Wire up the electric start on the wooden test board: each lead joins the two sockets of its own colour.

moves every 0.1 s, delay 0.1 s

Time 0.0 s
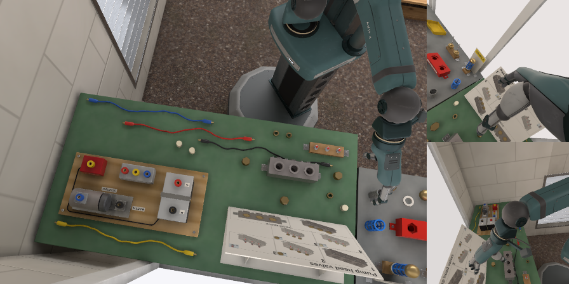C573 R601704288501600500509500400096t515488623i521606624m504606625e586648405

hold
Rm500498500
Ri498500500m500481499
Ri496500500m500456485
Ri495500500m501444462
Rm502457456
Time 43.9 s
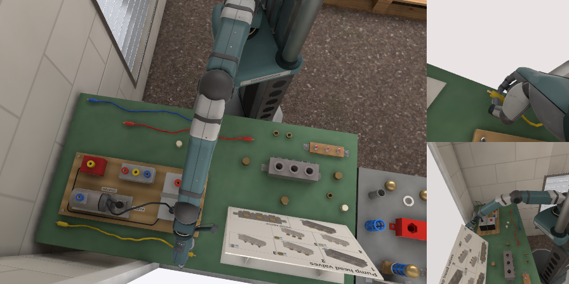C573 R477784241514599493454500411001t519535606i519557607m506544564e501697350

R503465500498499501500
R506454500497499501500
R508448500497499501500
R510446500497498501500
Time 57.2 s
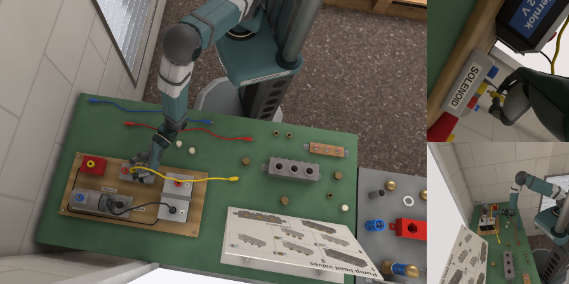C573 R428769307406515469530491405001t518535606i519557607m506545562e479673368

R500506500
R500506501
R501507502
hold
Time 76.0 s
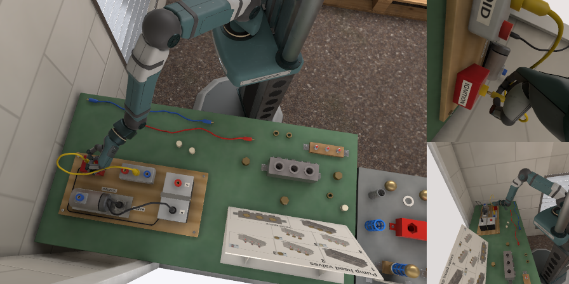C573 R389770317406534493505492400000t517535606i519556608m507545563e467673379

R500505501
hold
R500504501
hold
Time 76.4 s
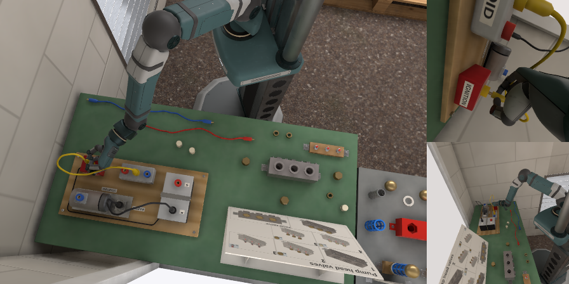C573 R389771317406534493505492400000t516535606i519557608m507545563e466674379

hold
R500507501
R500510502
R501512502
R501513502
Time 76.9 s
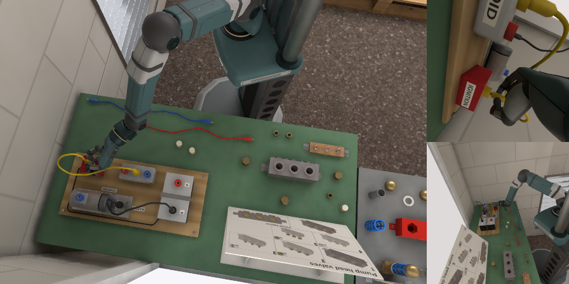C573 R388772317406534493505492400000t516536605i519557608m507545563e466675378

R501513502501500499500
R500511502
hold
hold
R501504502
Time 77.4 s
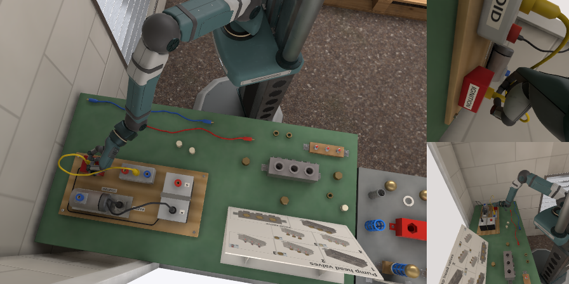C573 R389773317406534493505491400000t515536605i519557608m507545563e466676378

R501501502
R500499502
R501498502
R501498502
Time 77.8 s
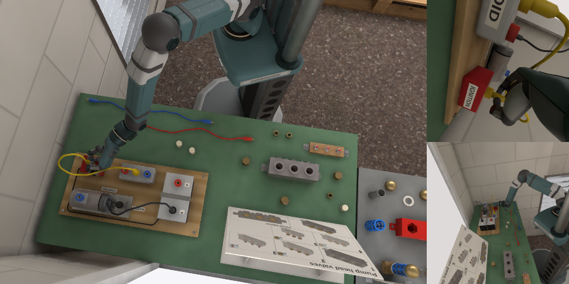C573 R389773317406535493505492400000t517535606i519557608m507545563e466675378

hold
hold
Rt503519488i504481486m500500501
R501500502t502509496i502492494m500499505
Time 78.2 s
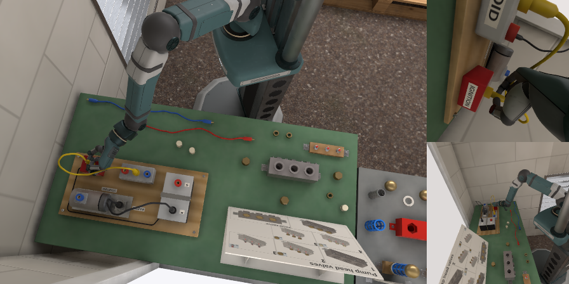C573 R389772317406534493505492400000t517535606i519557608m507545563e466675378

Rt500496500i499506499m500498508
R502500502t500492501i498511499m500500506
R508499503t500489502i498511499m500500506
R515497506500499500500i498509500m500500505
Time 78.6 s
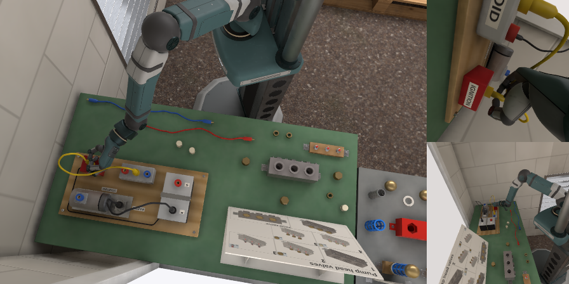C573 R389772318406534493505492400008t517531606i518564607m507544570e466675378

R521494512t500497500i499506500
R525493518500499500500m499500503
R525493520
R522494518i499500500
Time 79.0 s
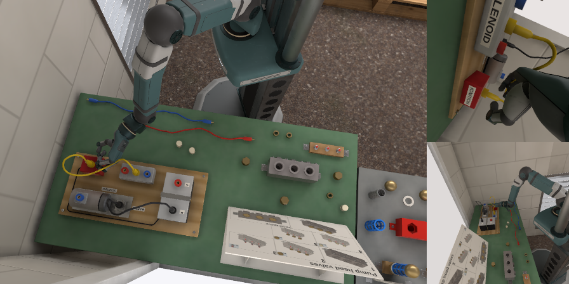C573 R398770323407535492506492400017t517525607i517572607m506543575e469670379

R513497511i500499500
Ri500498500
R499500501i500497500
hold
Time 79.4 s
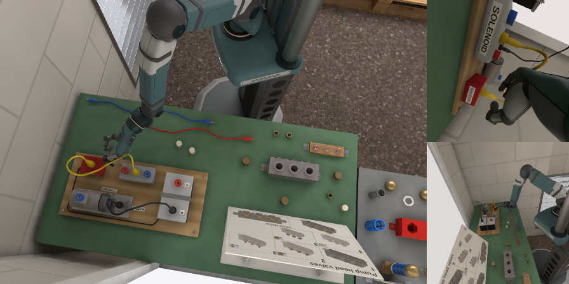C573 R403769326407535491506492401016t517526607i517571607m506543576e471666381

Ri500498500m501501499
Ri500498500
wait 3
Rm500499500
R504499504500500499500i500499500
R514496512499501496500t500503499i501497499m500499498
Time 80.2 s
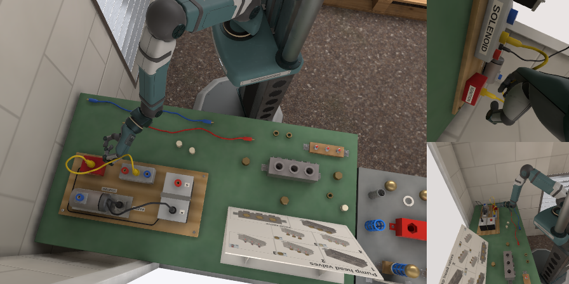C573 R403769326407535491506492401015t517526607i517568608m507544574e470666381

R525493519499501492500t500501500i500499500m499500500
R536491520498501487500
R543491516497501482500i500502501
R548492510497502478500i500501501
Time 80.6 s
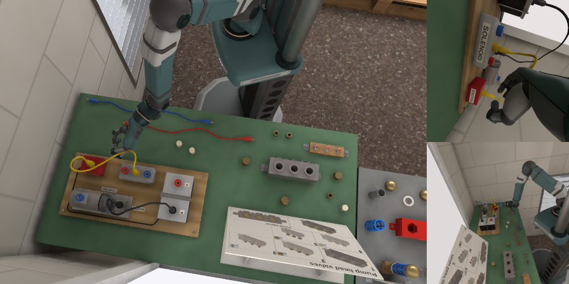C573 R413767332411545492504489401012t517527606i518566607m506543574e475658384

R550493506498502476500i500501500
R550495503500503474500
R550496502501505473500
R551497501502506472500
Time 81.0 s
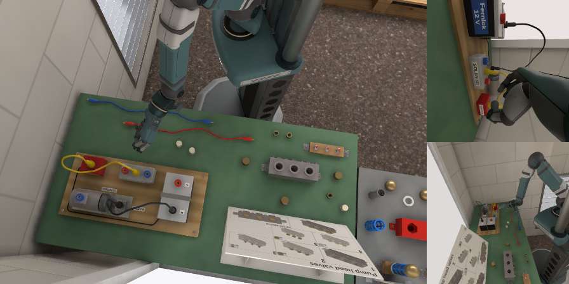C573 R434765335430571492497485401013t517527607i518567608m506544574e487645389

R551498500503507473500
R551499500505507474500
R550499499506507477500
R548499499506506480500
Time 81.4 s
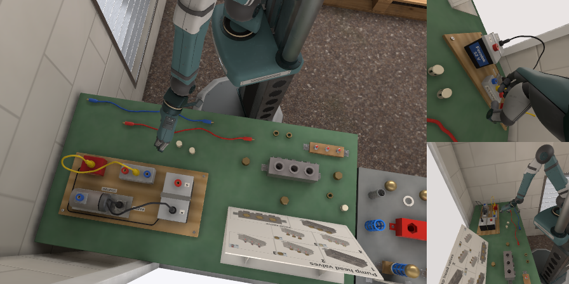C573 R456765336461592499483492402013t517527607i518567608m506544574e498637395

R546498498506504483500
R540498497505502488500
R530498497504500492500
R517499498
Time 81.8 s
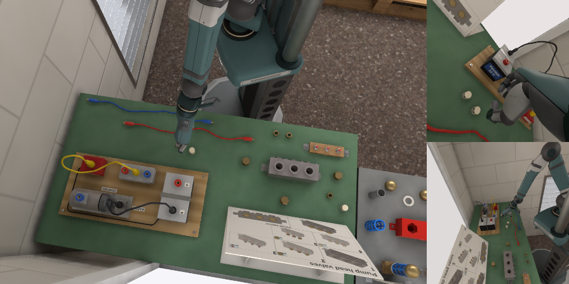C573 R475764335484598508476504403013t517527607i518567608m506544574e506634397

hold
hold
hold
hold
hold
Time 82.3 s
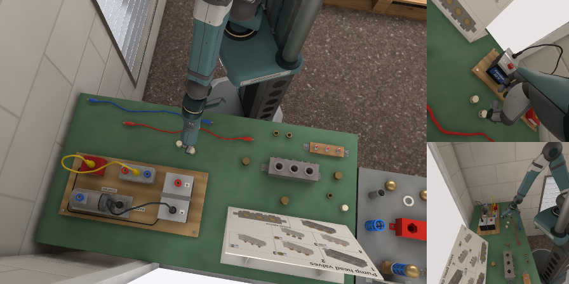C573 R479764335487599510477507403013t517527607i518567608m506544574e508633397

B500500497
B500500491
B500500483
B500500475
